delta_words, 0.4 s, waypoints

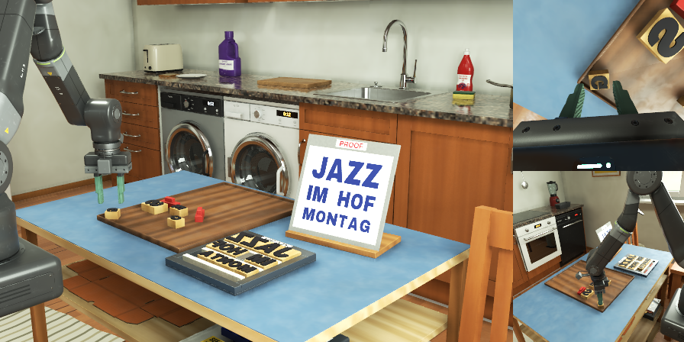R -386 472 1575, 0 100 0, 100 0 -3, 42. Base. Camera 530, 0 25 97, 100 1 0

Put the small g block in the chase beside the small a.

R right 2 near 1 tipaway 0 B500500500
